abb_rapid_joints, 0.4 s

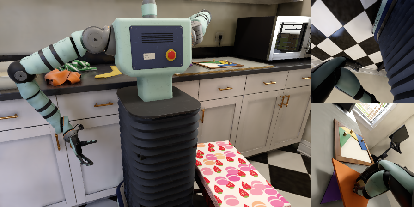R joints 105 70 -107 83 -134 140 -71, 478 -411 993, -3 -3 -100, -71 -70 4, 7, tips 13 27 104, 17 48 105, 3 46 105. L joints 1 74 -74 100 -95 63 -128, -40 306 670, -59 -81 -3, 38 -31 87, 81, tips 13 10 103, 18 -89 104, 3 -89 105. Torso joints 231. Base. Camera -840 304 1201, 87 -32 -37, -35 -94 0
T_ROB_R: MoveAbsJ [105.4,70.3,-106.9,83.5,-134.3,140.4,-71.0], vmax, fine, tool0;
T_ROB_R: g_MoveTo 7.4;
T_ROB_R: Set_thumb [12.9,27.5,104.3];
T_ROB_R: Set_index [17.3,48.4,105.1];
T_ROB_R: Set_middle [3.1,46.5,105.0];
T_ROB_L: MoveAbsJ [0.6,74.0,-74.5,100.1,-95.1,63.3,-128.3], vmax, fine, tool0;
T_ROB_L: g_MoveTo 80.6;
T_ROB_L: Set_thumb [12.7,10.3,103.3];
T_ROB_L: Set_index [17.8,-89.0,104.3];
T_ROB_L: Set_middle [3.4,-89.5,105.3];
Set_torso [231.0];
Set_base [0.0,0.0,0.0];

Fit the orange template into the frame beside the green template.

T_ROB_R: MoveAbsJ [100.7,74.6,-105.3,73.2,-125.9,148.7,-57.2], vmax, fine, tool0;
T_ROB_R: g_MoveTo 0.0;
T_ROB_R: Set_thumb [13.7,34.2,102.5];
T_ROB_R: Set_index [17.0,43.9,103.5];
T_ROB_R: Set_middle [3.3,45.5,104.1];
T_ROB_L: MoveAbsJ [0.6,73.9,-74.5,100.0,-95.1,63.3,-128.3], vmax, fine, tool0;
Set_base [-0.1,0.0,0.0];
